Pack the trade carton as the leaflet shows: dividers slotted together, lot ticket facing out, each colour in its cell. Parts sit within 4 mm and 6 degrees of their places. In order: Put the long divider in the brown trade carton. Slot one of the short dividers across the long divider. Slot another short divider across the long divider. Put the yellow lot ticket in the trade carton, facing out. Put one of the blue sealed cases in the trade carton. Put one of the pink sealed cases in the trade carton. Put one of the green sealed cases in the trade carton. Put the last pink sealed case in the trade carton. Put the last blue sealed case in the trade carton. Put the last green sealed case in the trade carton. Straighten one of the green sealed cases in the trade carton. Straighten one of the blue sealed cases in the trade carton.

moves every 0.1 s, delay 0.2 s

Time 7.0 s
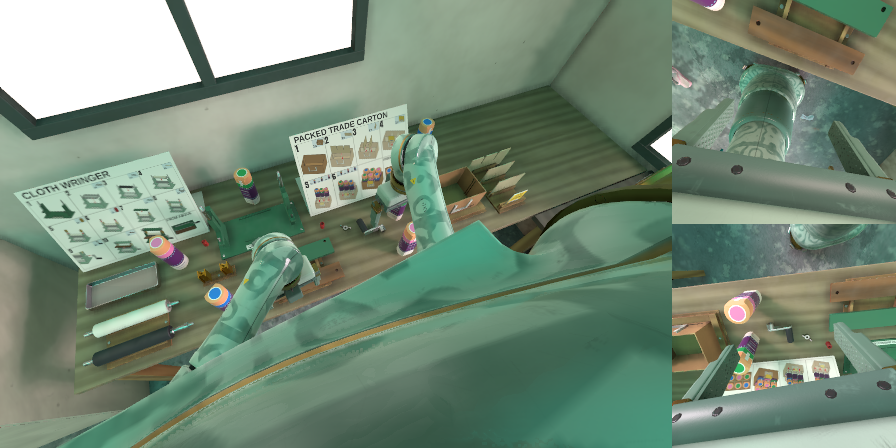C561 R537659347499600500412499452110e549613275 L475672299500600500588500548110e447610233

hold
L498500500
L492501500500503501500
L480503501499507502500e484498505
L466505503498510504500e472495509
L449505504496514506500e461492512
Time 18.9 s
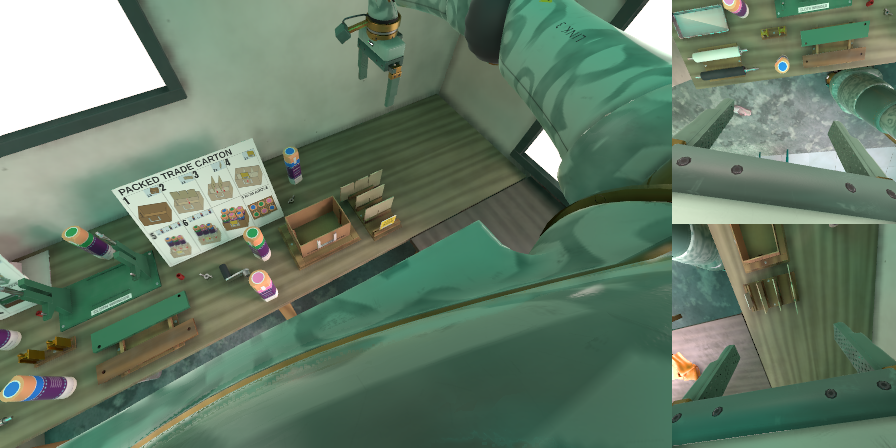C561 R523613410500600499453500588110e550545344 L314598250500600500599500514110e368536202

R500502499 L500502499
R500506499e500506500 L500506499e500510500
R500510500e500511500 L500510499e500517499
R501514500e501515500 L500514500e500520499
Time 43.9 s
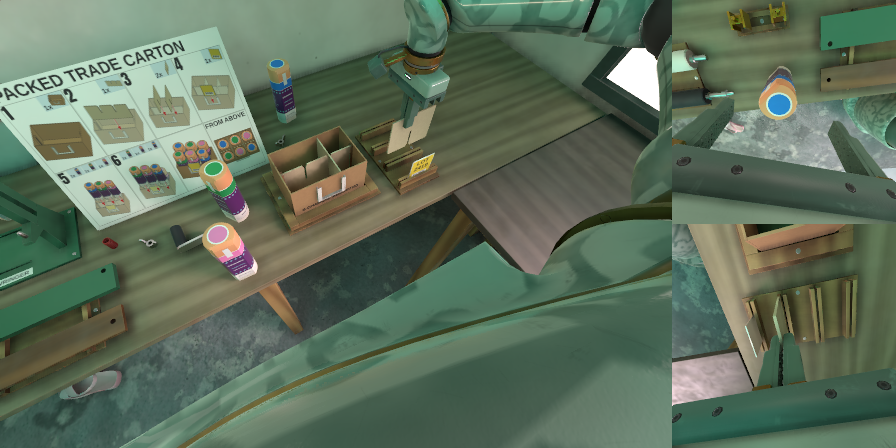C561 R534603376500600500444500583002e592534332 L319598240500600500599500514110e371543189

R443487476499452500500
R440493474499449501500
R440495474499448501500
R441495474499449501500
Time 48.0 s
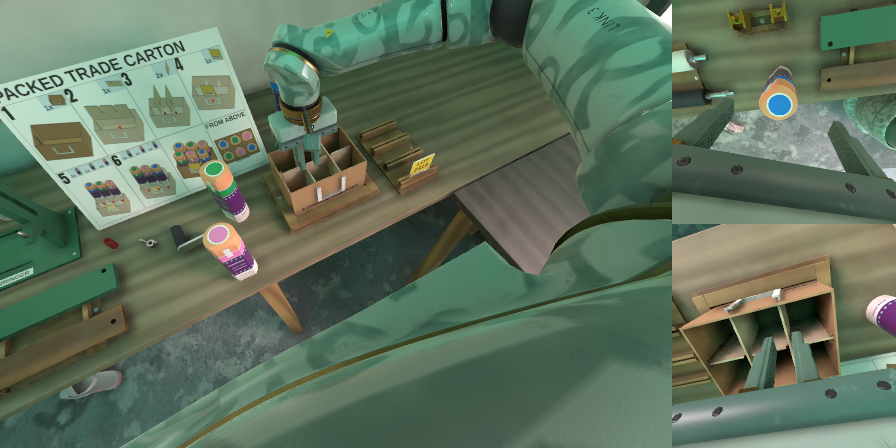C561 R488613354498600502408499461020e560537342 L319598240500600500599500514110e372543189

R562500511500543499500
R562501511500544499500
R561501510500544499500
R561501511500543499500
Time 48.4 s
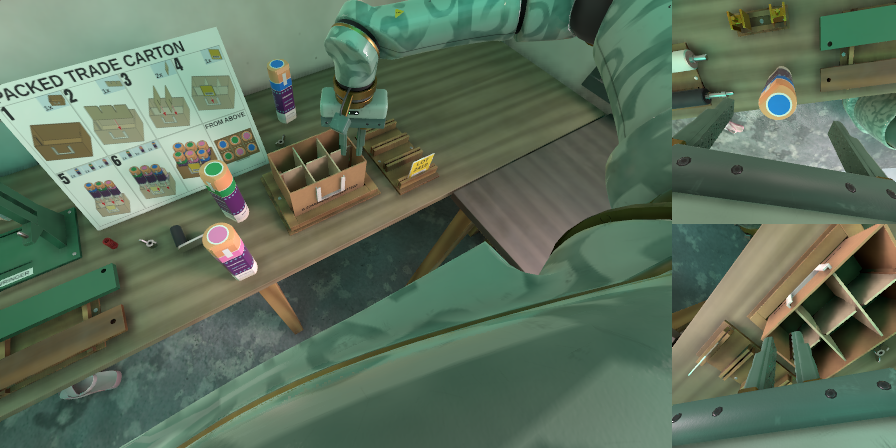C561 R513611359499600501402499522020e583537336 L319598240500600500599500514110e371543189

R555501510500538499500
R547501508500533499500
R536501507500526499500
R525500505500518499500
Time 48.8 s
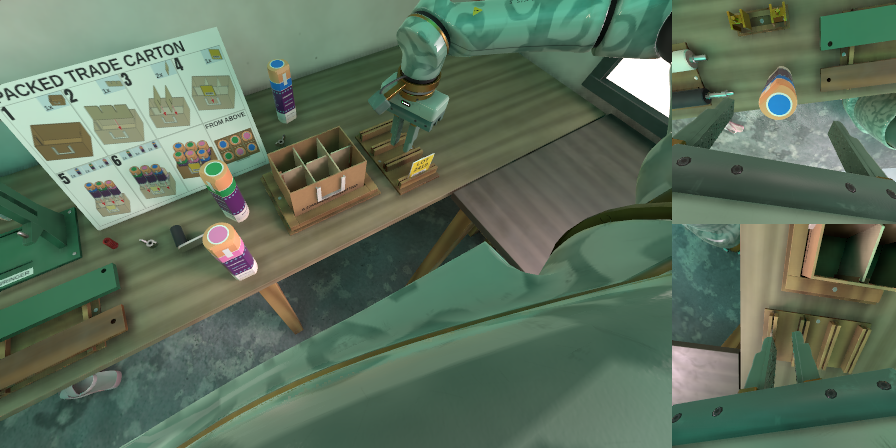C561 R538612364499600501432499573020e600538327 L319598240500600500599500514110e371543189

R515500503500510499500
R507500501500504499500
hold
R500500499500500500500
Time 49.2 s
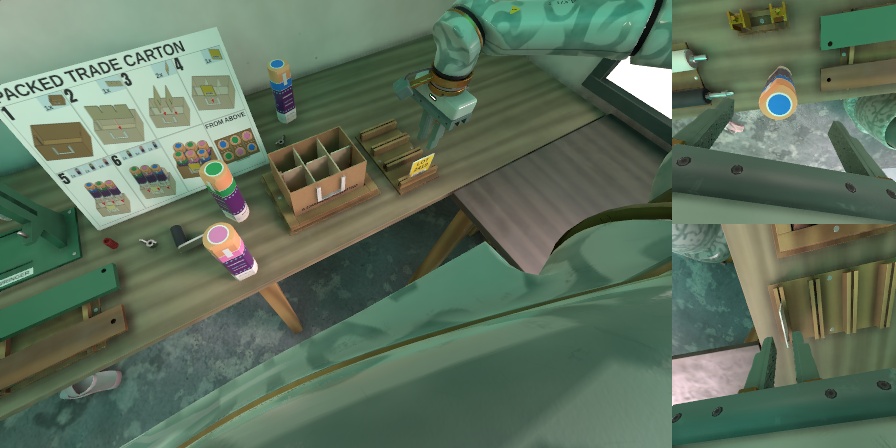C561 R548612366500600500452500588020e604538323 L319598240500600500599500514110e371543189

hold
R500504500 L501499500500500500460
R502512501 L500500500500500500460
R503521501 L499502499500497500478
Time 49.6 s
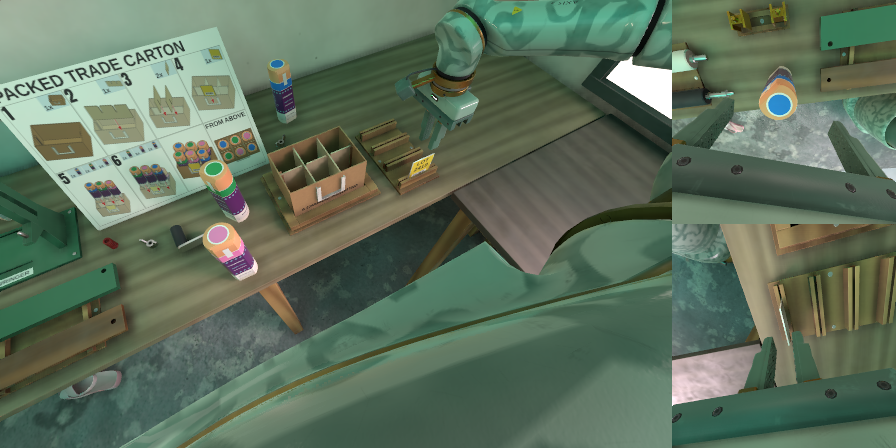C561 R548613366500600500452500588020e604538324 L319598240500600500599500514090e371543189

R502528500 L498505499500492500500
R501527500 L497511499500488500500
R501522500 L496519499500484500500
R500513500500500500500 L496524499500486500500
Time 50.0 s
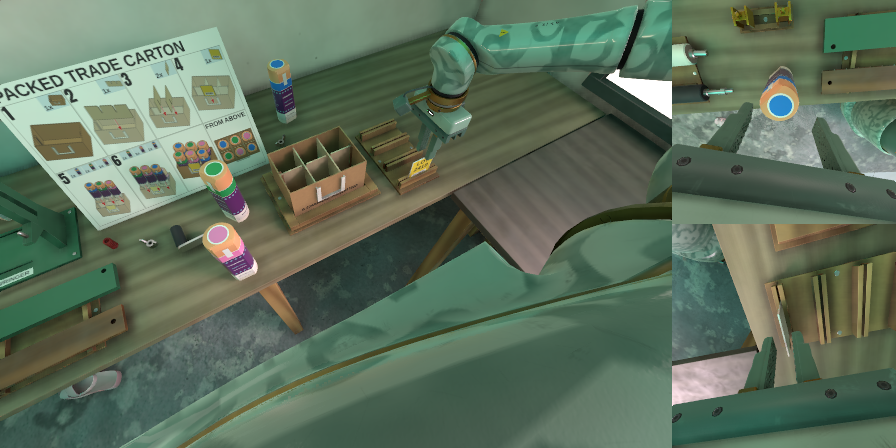C561 R549623366500600500452500588020e602542325 L318600239500600500597500524070e371543190

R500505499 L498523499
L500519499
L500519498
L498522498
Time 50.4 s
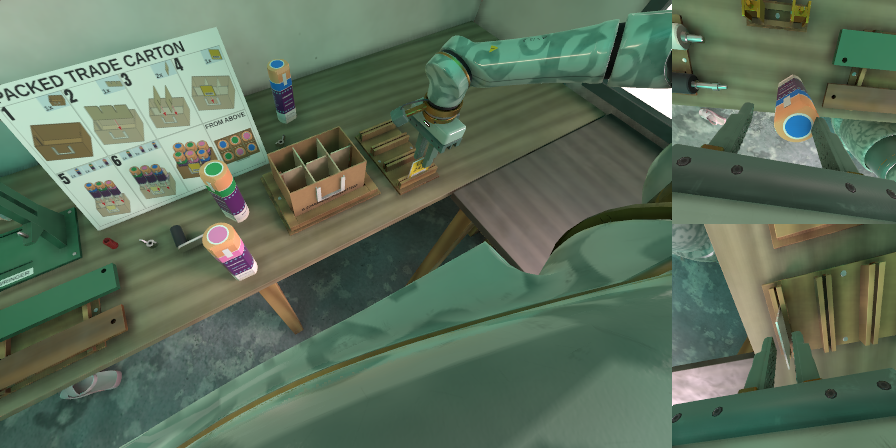C561 R548627366500600500452500588020e600543326 L317607240501600501593499536068e370546192

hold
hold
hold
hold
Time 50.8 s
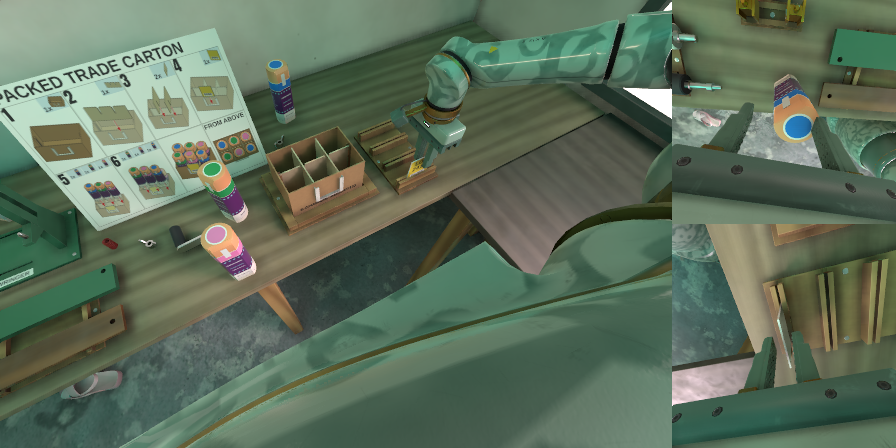C561 R548627366500600500452500588020e600543326 L317608240504600503593496536068e370546193

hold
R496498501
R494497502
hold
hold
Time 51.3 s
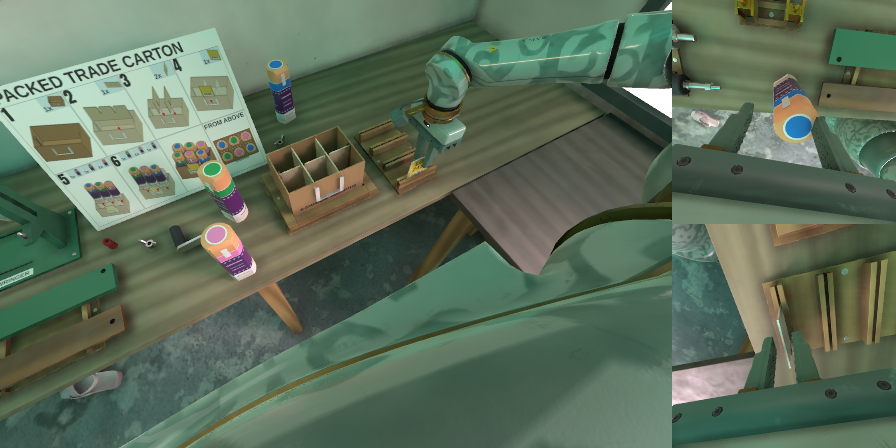C561 R548627367500600500452500588020e600543326 L317608240504600503593495536068e370546193

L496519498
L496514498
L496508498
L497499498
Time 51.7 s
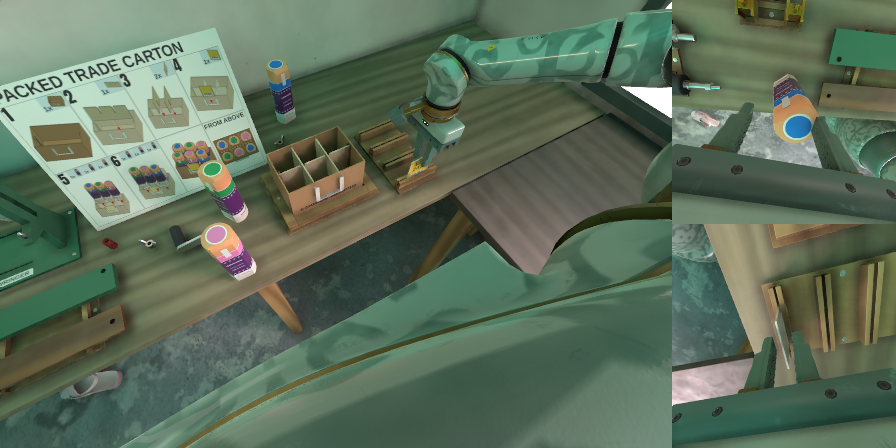C561 R548627367500600500452500588020e600543326 L317607240504600503593495536068e370546193

L499492498
L504487499
L510485501500499502500
L512490501
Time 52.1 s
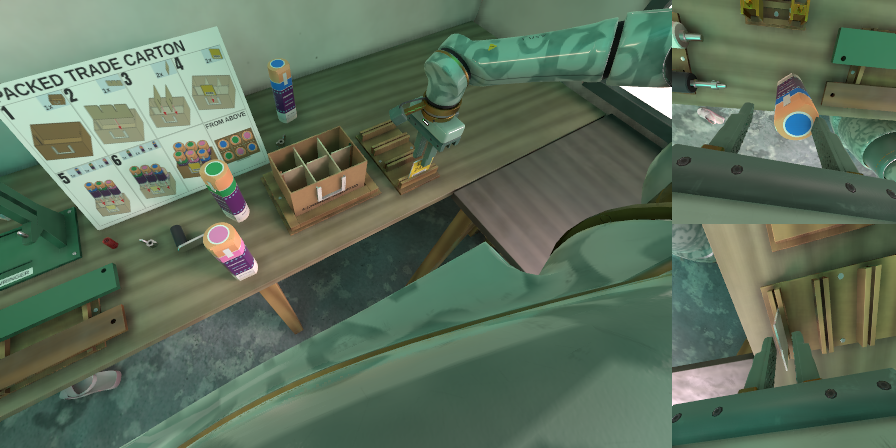C561 R548626367500600500452500588020e601543326 L318605239501600500593499536068e371545190

L512496501
L508499500
hold
hold
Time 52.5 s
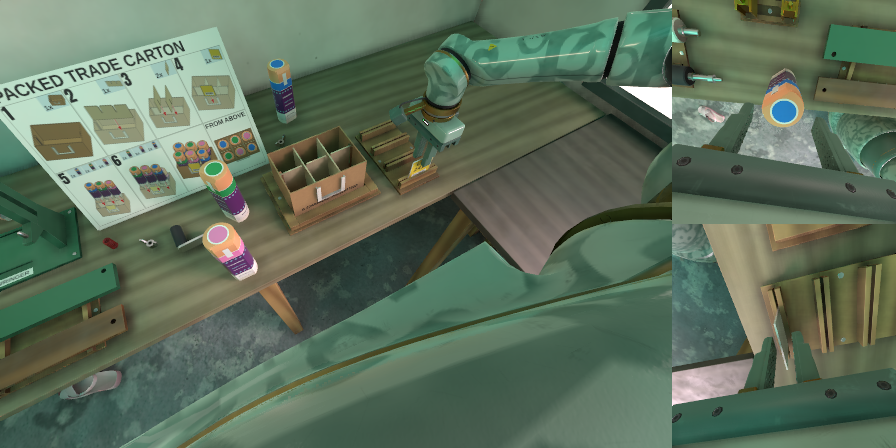C561 R548626367500600500452500588020e601543326 L323602240500600500593500537068e372542186

hold
R500500499500500500480
hold
hold
hold
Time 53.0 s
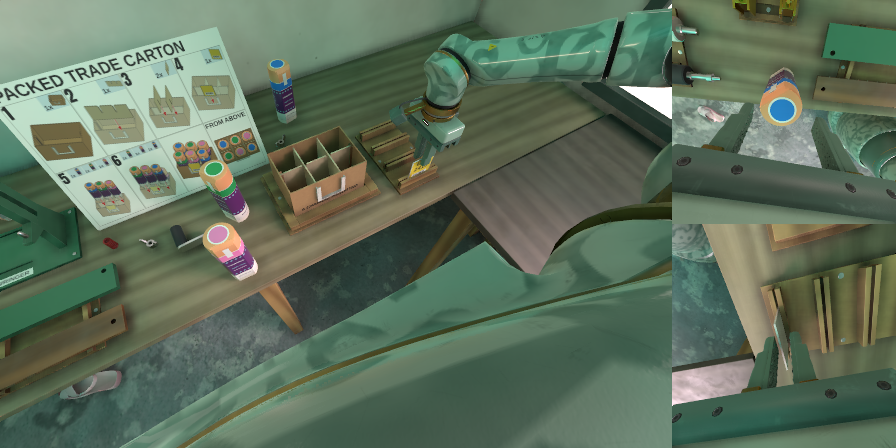C561 R548626367500600500452500588001e601543326 L323602240500600500593500537068e372542186

R500496501 L499503500
R500488501 L498508499
R499476501 L498515499499501500500
R499464500 L498519499
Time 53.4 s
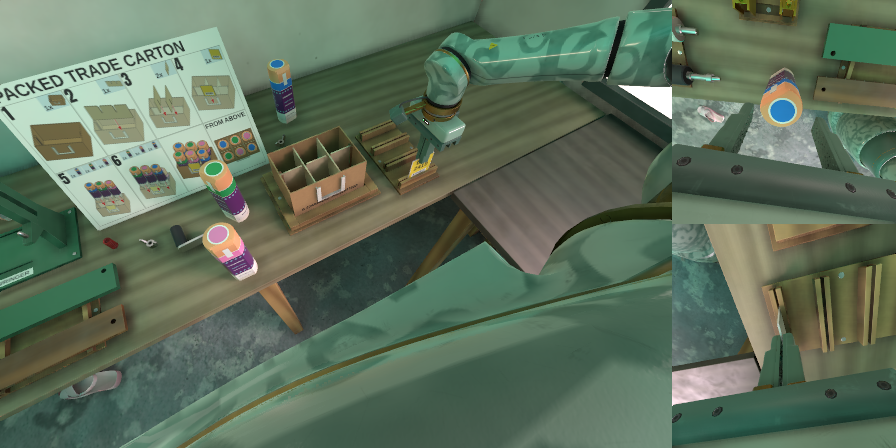C561 R548624367500600500452500588001e601542325 L322604240500600500593500537068e372543187

R493457498 L499519500
R481454493 L501516500
R466461488 L500511499
R451476482499500499500e473490520
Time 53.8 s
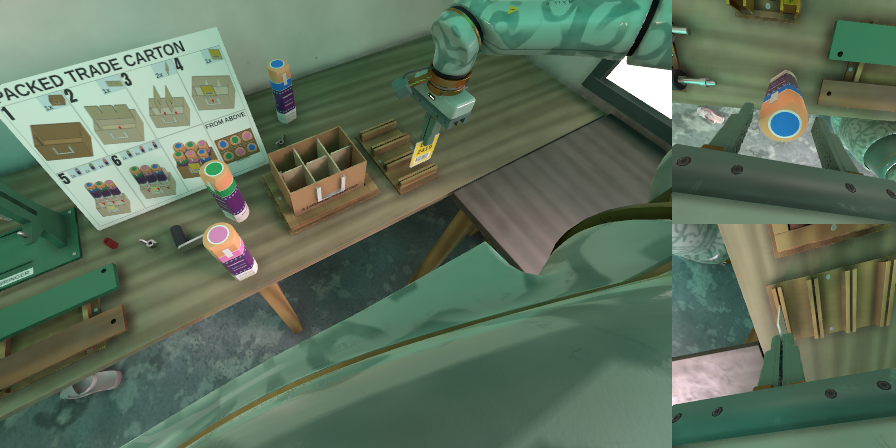C561 R544607365500600500452500588001e603537325 L322611240500600499593500536068e372546188

R443488479 L500501500
R441492479
R442493478499500499500
R443492478
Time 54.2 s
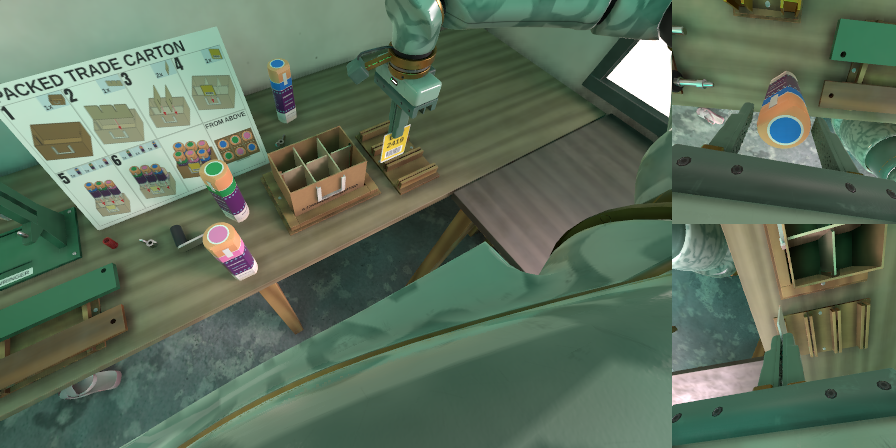C561 R521599357501600499452501588001e589534334 L322613240500600500593500536068e372546188

R448494481
R455497484
R469503488500499501500
R485511494
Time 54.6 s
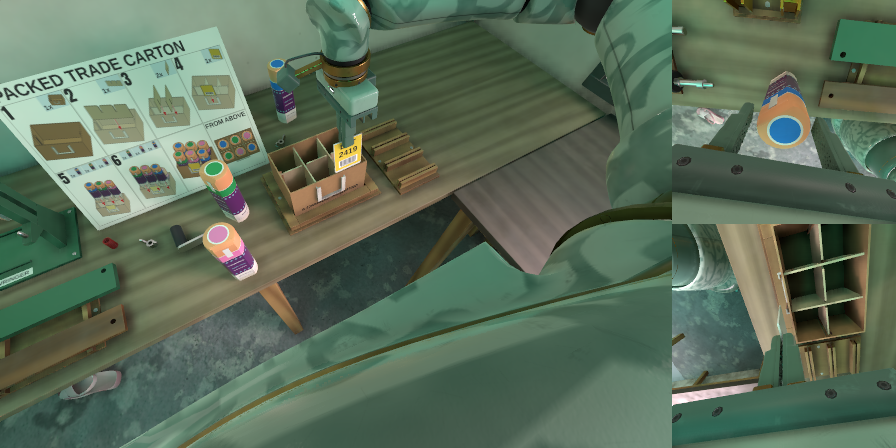C561 R499597348502600498452502588001e570534341 L322613240500600499593500536068e372546188

R496512498
R500507500
R501502500500500500500
hold
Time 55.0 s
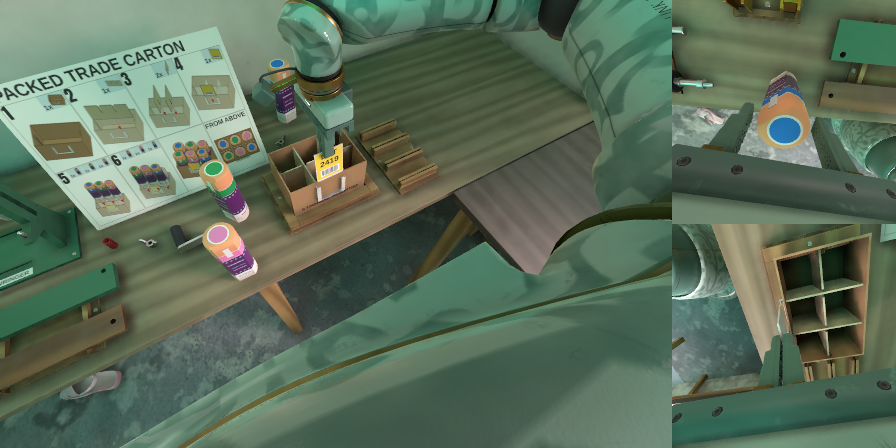C561 R494601347501600498451502587001e566536341 L322612240500600500593500536068e372546188

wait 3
R502500499
R503500499
R503501500
hold
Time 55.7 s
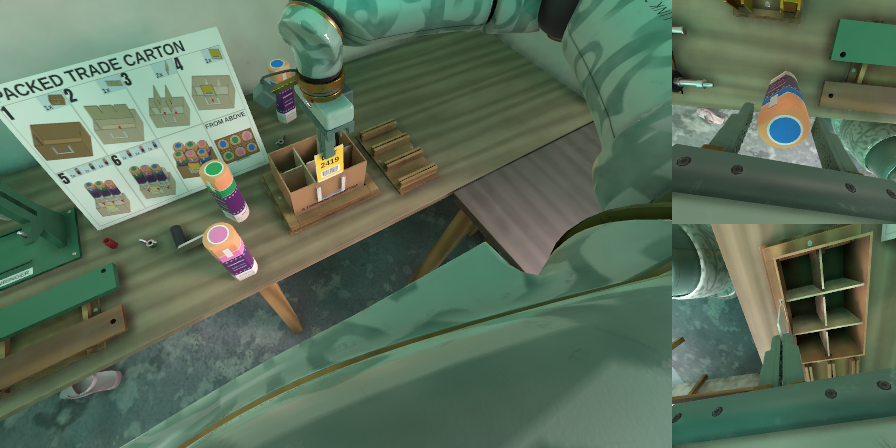C561 R495601347502600498451502587001e566536341 L322613240500600500593500536068e372546188

hold
hold
R499505500501500501500
R497511501502501502500
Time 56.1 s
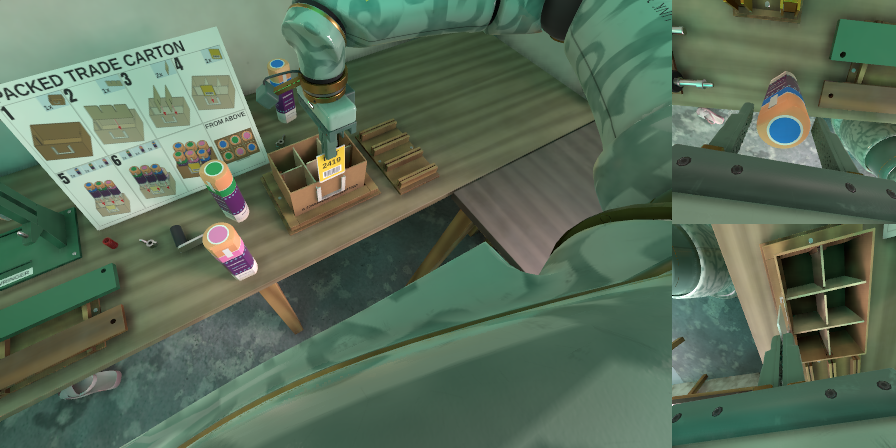C561 R495601347502600498451502587001e567536341 L322612240500600500593500536068e372546188

R498513500502501502500
R500513500
R501514500
R500515499
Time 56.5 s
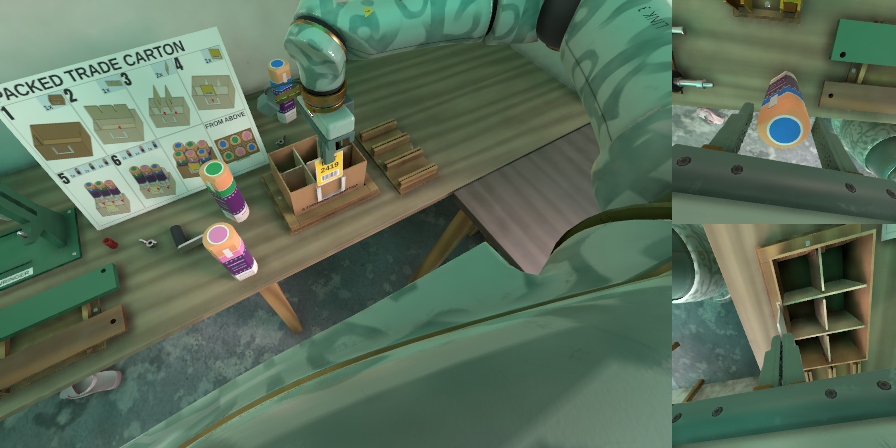C561 R495606347499600500452499588001e567539341 L322612240500600500593500536068e372546188

R500517499
R500518499
R500515499
R501510500
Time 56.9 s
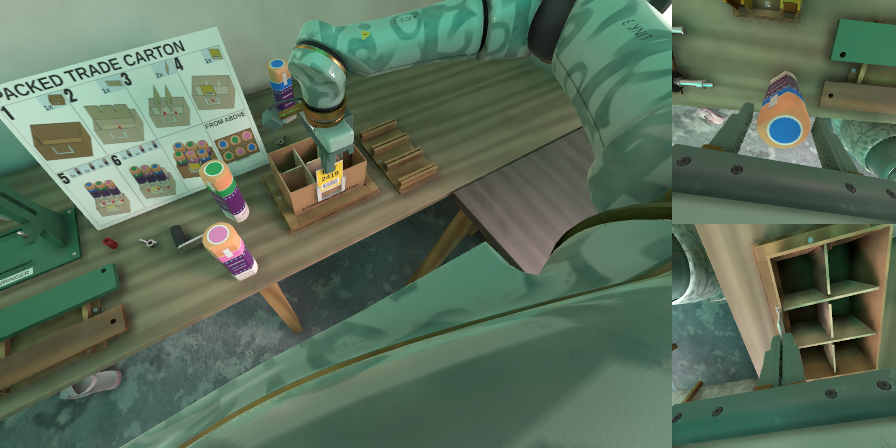C561 R494614347500600500452499588001e566543341 L322612240500600500593500536068e372546188

R501505500
hold
hold
R500499500500500500540
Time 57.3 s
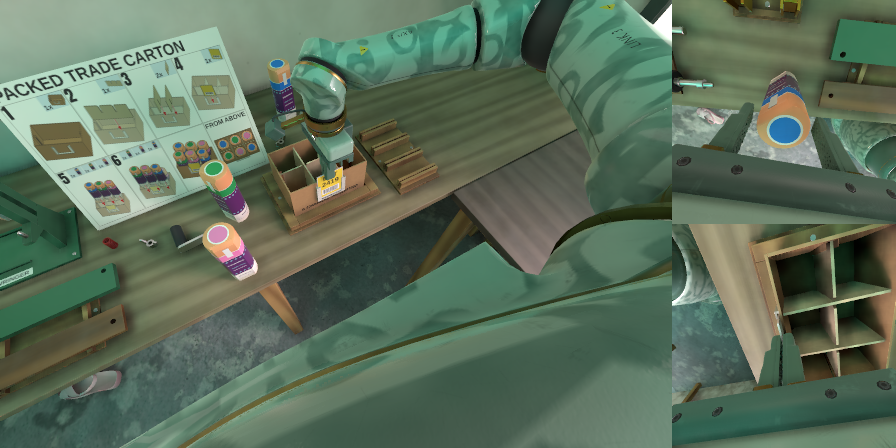C561 R495617347499600501452499588001e566545341 L322612240500600500593500536068e372546188

R500499500500500500540
R500499500500500500540
R500499500500500500532
hold
hold
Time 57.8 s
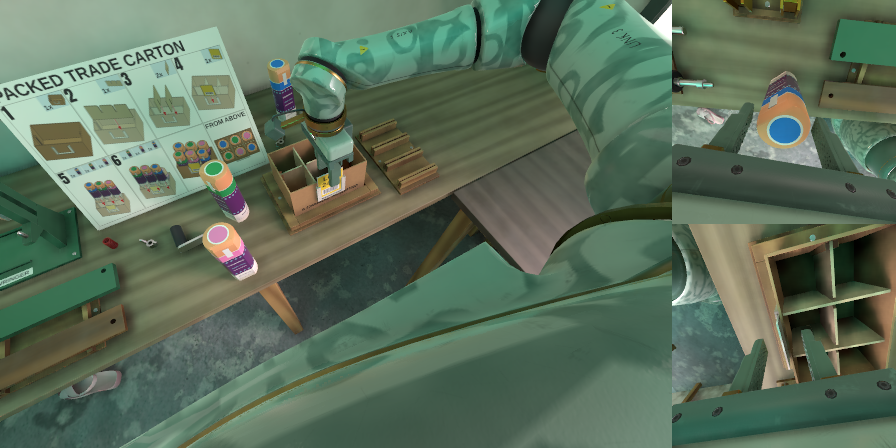C561 R494617347499600500452499588059e565545341 L322612240500600500593500536068e372546188

R501496499
R501491499
R500482500
R499472500
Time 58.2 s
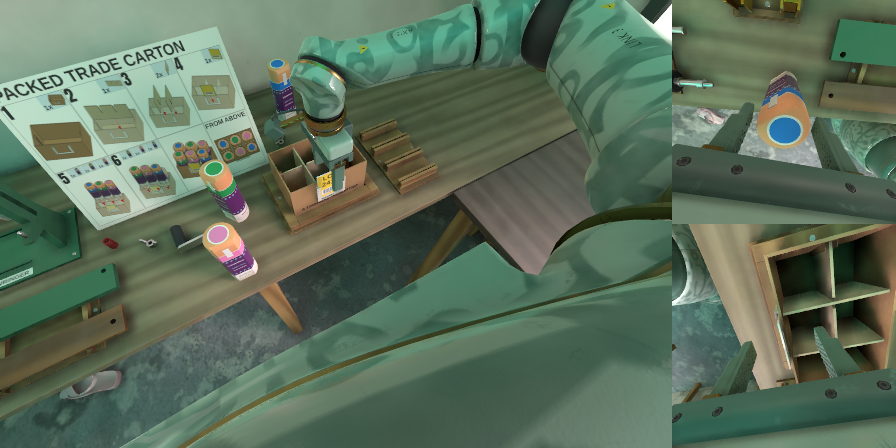C561 R495615347499600500452499588068e566544341 L322612240500600500593500536068e372546188

R491469493500496500500
R478473480500489500500
R465481470500483499500
R458490464500480499500
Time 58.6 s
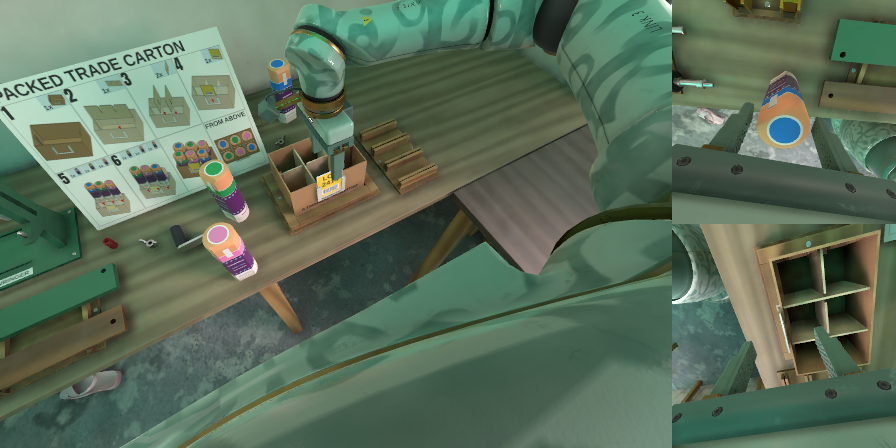C561 R492604345499600501448499585068e562538342 L322612240500600500593500536068e372546188

R456495461500479500500
R455496460499478500500
R456496461499479501500
R457496463499480501500
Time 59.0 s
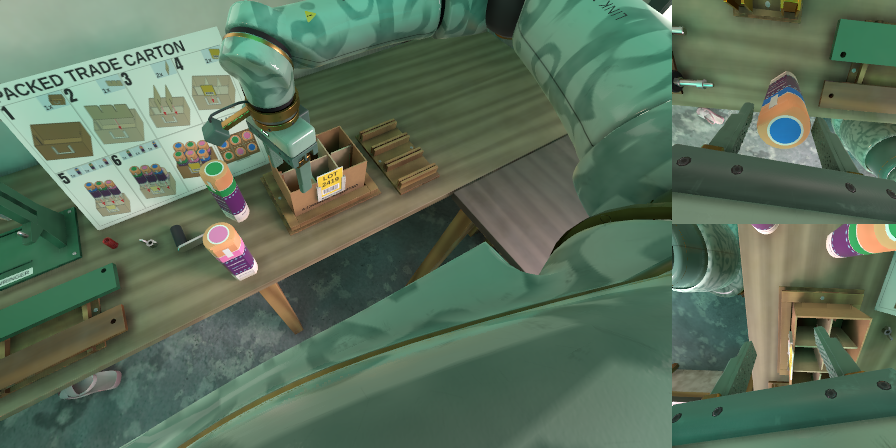C561 R474600329500600501425500566068e542535341 L322613240500600499593500536068e372546188

R461497466499481501500
R466497471500484500500
R475498478500488500500
R483498484500491501500
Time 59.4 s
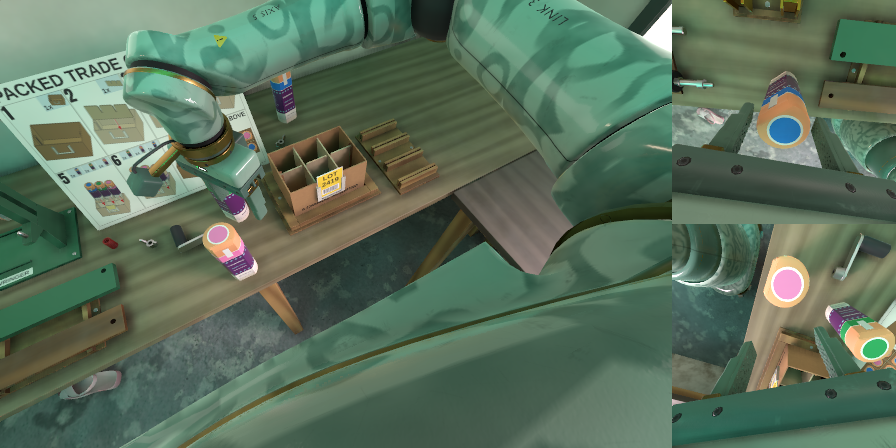C561 R456599313500600500409500542068e522534336 L322613240500600499593500536068e372546188

R490499491500495501500
R496499496
R499500499
hold
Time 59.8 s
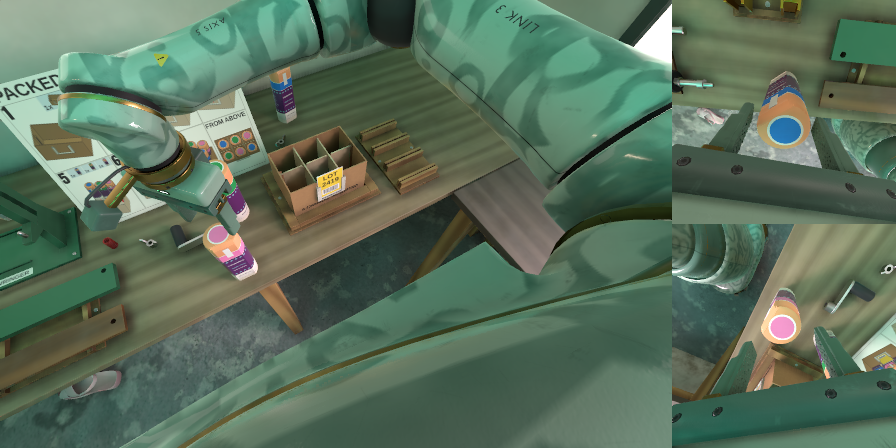C561 R449598307501600500405500531068e516533333 L322612240500600500593500536068e372546188

hold
R502506497
R503513493499499500500
R502520494
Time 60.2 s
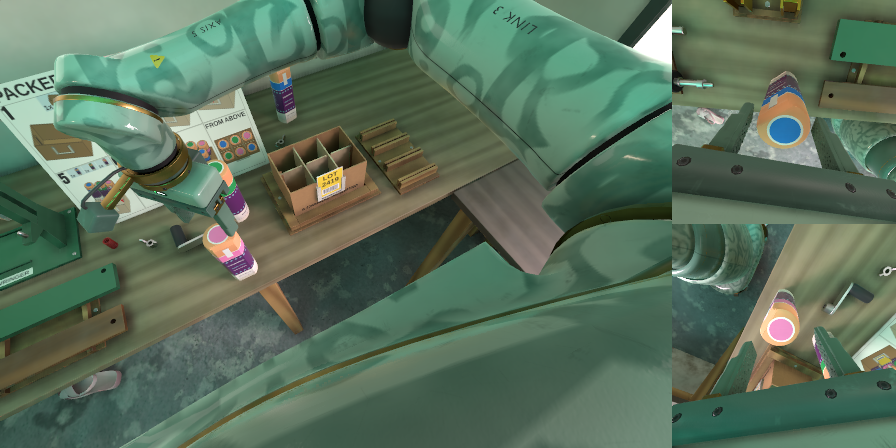C561 R449599307500600500405500531068e516534333 L322613240500600500593500536068e372546188

R501523497
R501522499
R501516499
R501508499
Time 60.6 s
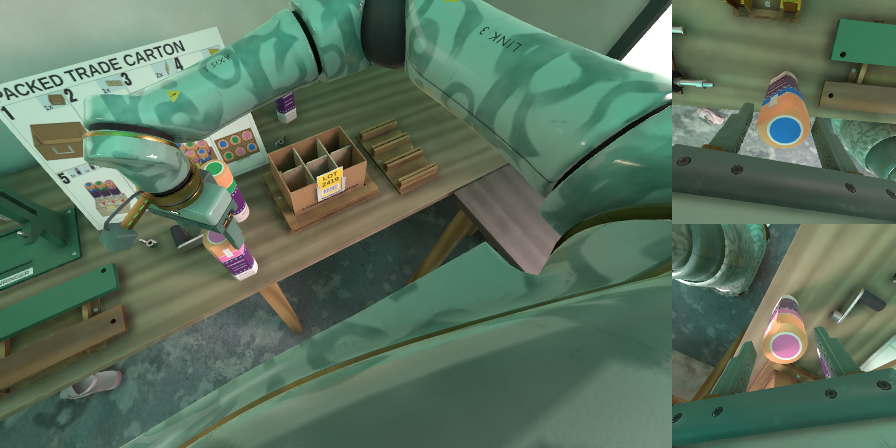C561 R450609305501600500405501531068e516540332 L322613240500600500593500536068e372546188

hold
hold
hold
R500500500500500501481 L501499500500500500481
hold
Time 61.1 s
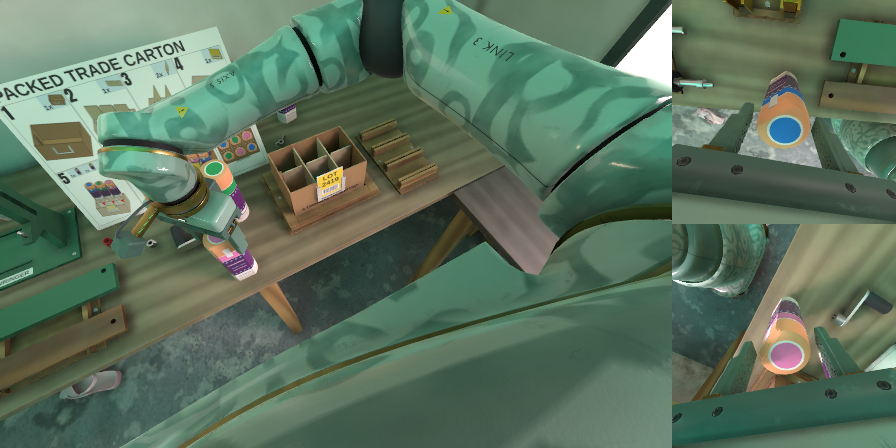C561 R450611305500600500405501531068e516541332 L322612240500600500593500536068e372546188

hold
L500500499
R501494500 L500495499
R501486500 L500487500
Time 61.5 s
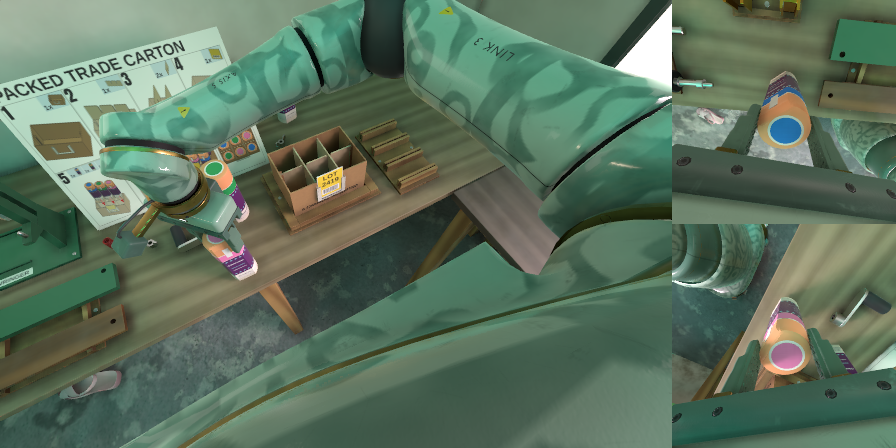C561 R450611305500600500405500531053e516541332 L322612240500600500593500536053e372546188

R501475501 L501476501
R503464502 L503465501500501500500
R513459509500498499500e514476507 L512462509500509500500
R530461519500495499500 L528467522501521500500
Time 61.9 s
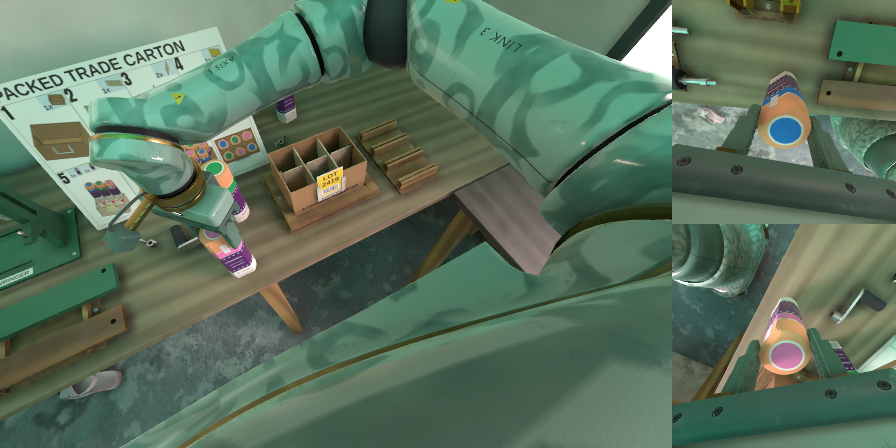C561 R450603306499600500405500531053e517535333 L322605240500600499593500536053e372543187

R543467528500493499500 L541475532501530500500
R550472531499491499500 L548482537500535500500
R552474532499491499500 L550486539500537499500
R552475533499491498500 L550488539500538499500
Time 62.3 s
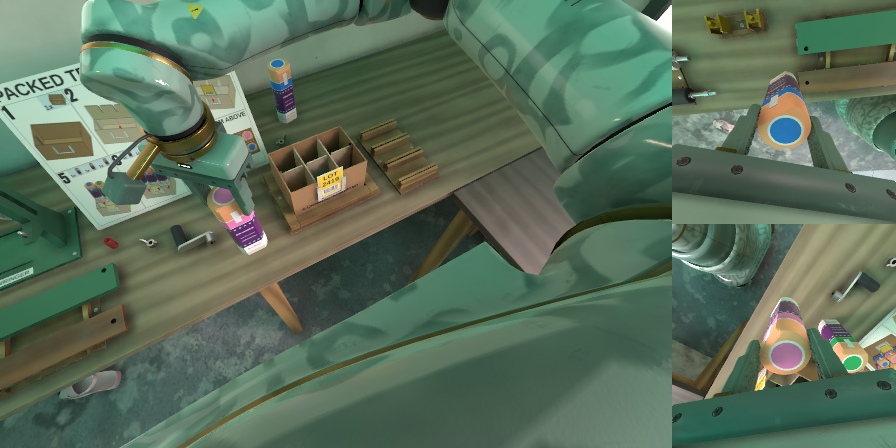C561 R463588314500600500403500523053e535525339 L335593249499600500600501503053e372542187

R552477533499492498500 L550488539500538499500
R552480534499493499500 L550488539500537500500
R553484535500494499500 L550487539501537500500
R553487535500495499500 L550487539501537499500
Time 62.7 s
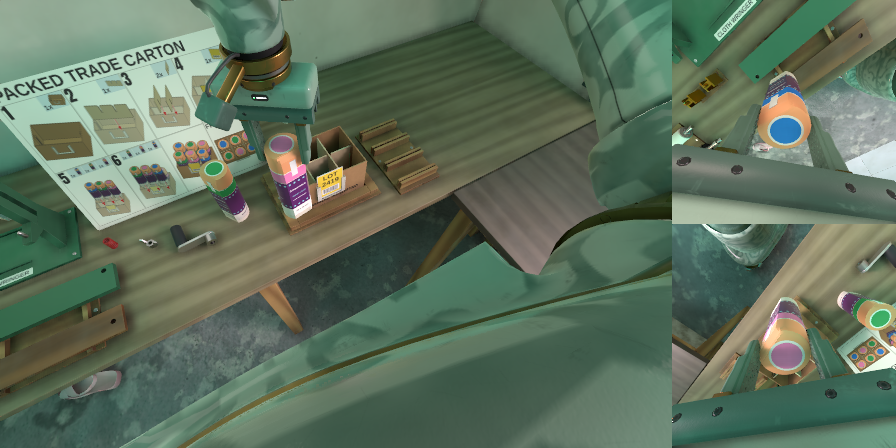C561 R485577329501600499401501510053e560518340 L356588266500600500586500450053e370545198

R548491532500497499500 L549488538500537499500
R542495528500498499500 L549488538500537500500
R533498523 L549487539501536500500
R524499517 L550487539501536500500
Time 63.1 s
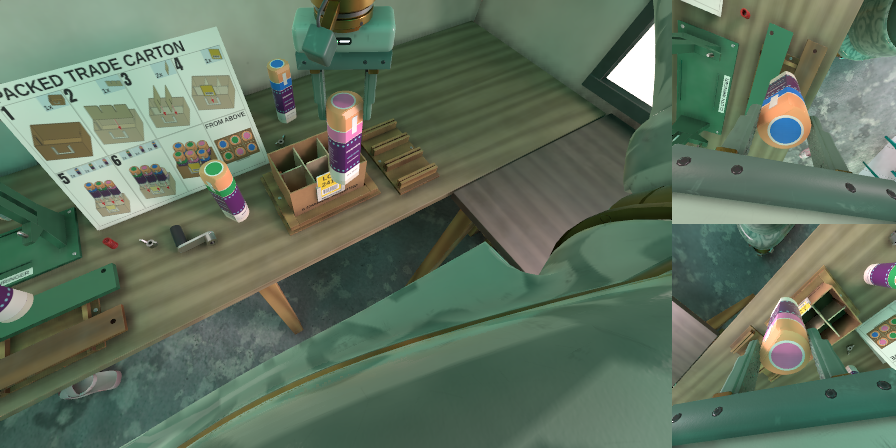C561 R506572343502600499400502504053e580516335 L377582283500600500547500412053e370547215

R514500510 L549487538500536500500e513494550
R506500504500500500500 L549487538500537500500e516491550
L549487538501537500500e519488547
L549487538501537499500e524487547
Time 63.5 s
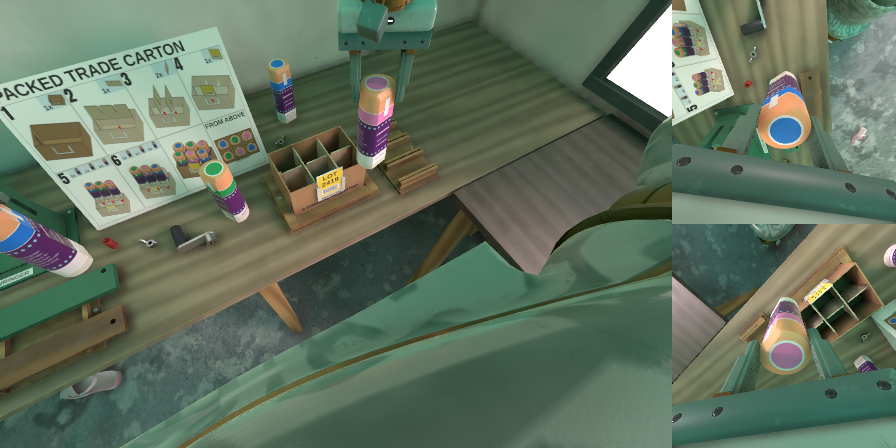C561 R515572349502600499400502503053e585517333 L398577299500600500494500400053e376544237

L549486538501536500500e528488545
L549487538501536500500e533490545
L549488538501536500500e538490544
L549488538501537500500e543491542
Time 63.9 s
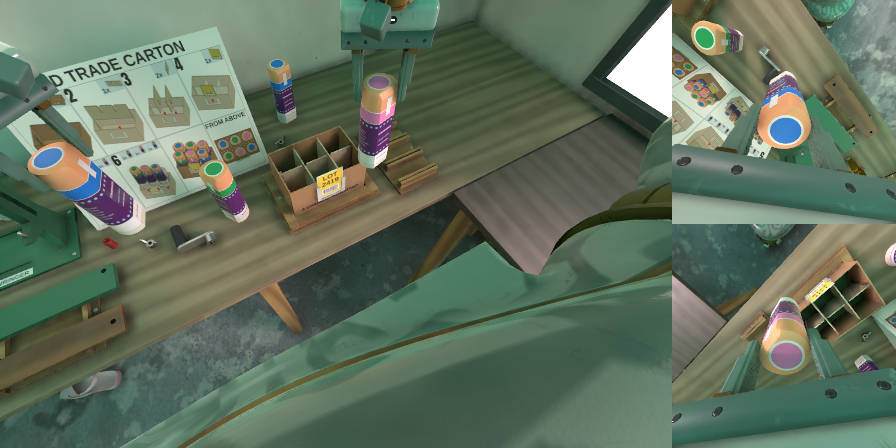C561 R515572349502600499400502503053e585517333 L420571316500600501442500418053e388539258

L549487538501537500500e547491538
L548487536501535500500e550491533
L543488534502532500500e549490527
L536490529502527500500
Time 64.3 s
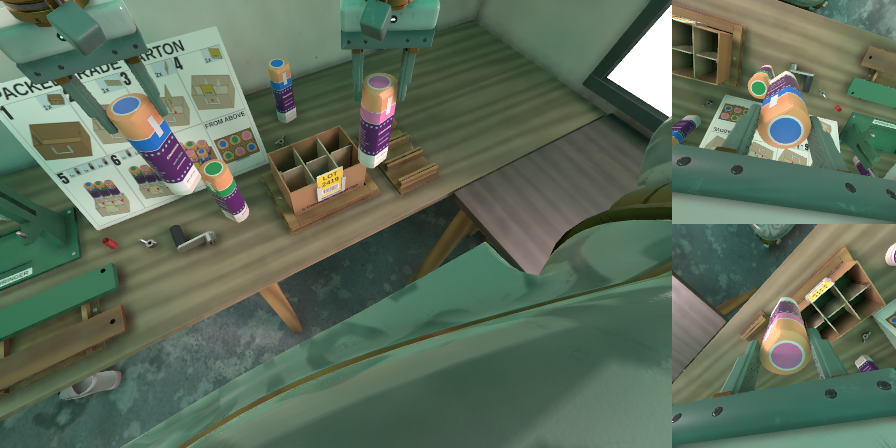C561 R516572349502600499400502503053e585517333 L441566332500600500408500461053e409534274

L527493522501521499500
L519495515501515499500
L511497509501509500500
L504499504
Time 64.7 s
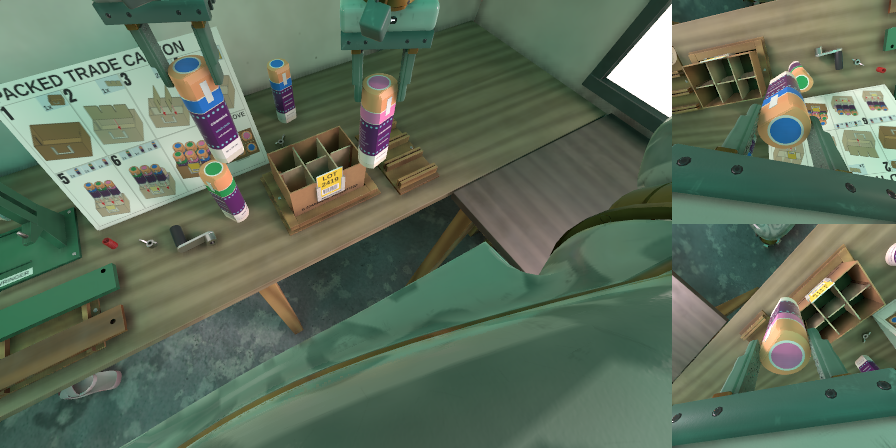C561 R515572349502600499400502503053e585517333 L455562343500600501400500498053e426531282

hold
hold
hold
hold
